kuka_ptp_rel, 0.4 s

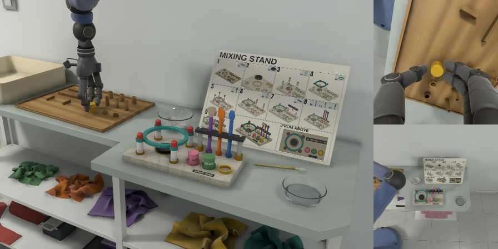R joints 98 14 -114 100 -67 3 135, 718 43 46, 1 1 -100, 77 64 1, 37, tips 0 -30 176, 15 29 178, -15 29 178. Torso joints 742. Base. Camera 134 -1138 518, 62 68 -40, 75 -66 3

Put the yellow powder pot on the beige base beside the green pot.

GRIP(22.6)
SET_thumb({thumb_x 0.0, thumb_y 8.9, thumb_z 0.0})
SET_index({index_x 0.0, index_y -8.2, index_z 0.1})
SET_middle({middle_x 0.0, middle_y -7.6, middle_z 0.1})
